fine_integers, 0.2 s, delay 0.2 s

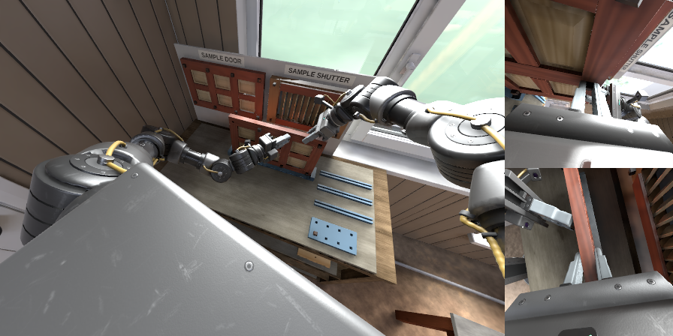R 631 137 238, -11 49 -86, 98 22 0, 22. L 588 204 228, 92 -38 1, -1 0 100, 13. Base. Head 34 54. Camera 108 41 709, 48 33 -81, 56 -83 0
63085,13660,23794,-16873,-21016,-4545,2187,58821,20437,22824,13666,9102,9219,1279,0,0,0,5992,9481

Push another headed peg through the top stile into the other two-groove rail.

62832,13743,22988,-16792,-21076,-4394,0,59827,20671,22802,13649,9152,9254,0,1,0,0,5979,9481
